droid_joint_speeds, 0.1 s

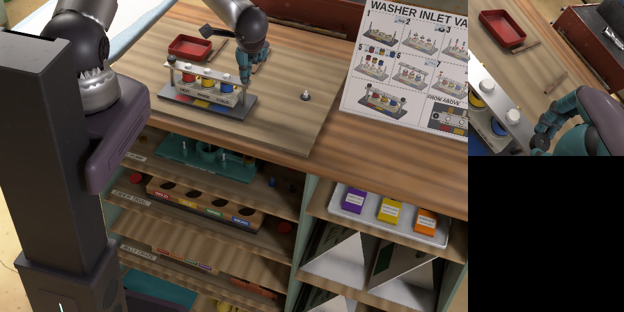R joints -7 68 -56 110 -64 -67 56, 484 -203 1004, -1 -1 -100, 98 20 -1, 16, tips 15 28 124, 23 58 125, 6 59 125, -10 42 56, -22 42 51. Torso joints 882. Base. Camera -699 -502 1856, 71 19 -68, 29 -96 3

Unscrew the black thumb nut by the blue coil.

[0.31, 0.26, -0.06, -0.90, -1.02, -0.88, -1.00, 0.98, 0.000, 0.000, 0.000, 0.000, 0.000, 0.000, 0.000, 0.000, 0.000, 0.000, 0.000, 0.000, 0.000, 0.000, 0.000, 0.001, 0.000, 0.000, 0.00]
